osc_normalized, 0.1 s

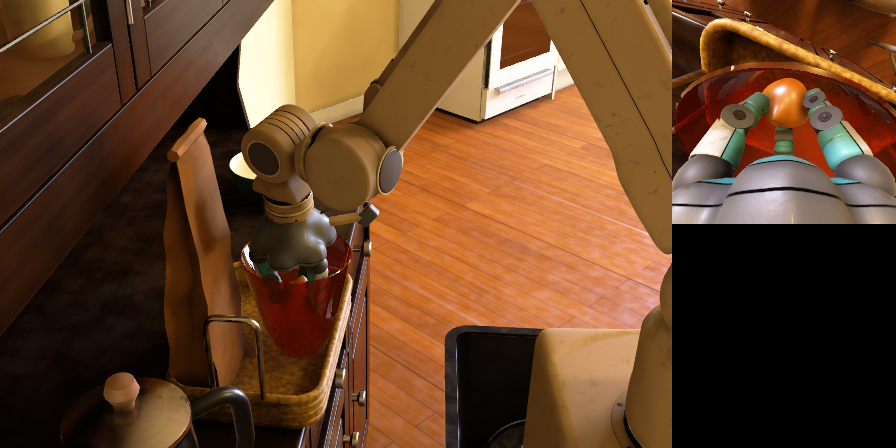R 455 -286 97, -3 -16 -99, 27 95 -17, 42, tips 0 -29 125, 31 18 128, -26 15 126. Camera 348 634 693, 5 -87 -48, -100 -5 -2

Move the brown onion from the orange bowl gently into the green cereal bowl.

[0.001, 0.003, 0.036, 0.000, 0.000, 0.000, 0.59, 0.000, 0.000, 0.000, 0.000, 0.000, 0.000, 0.000, 0.000, 0.000]
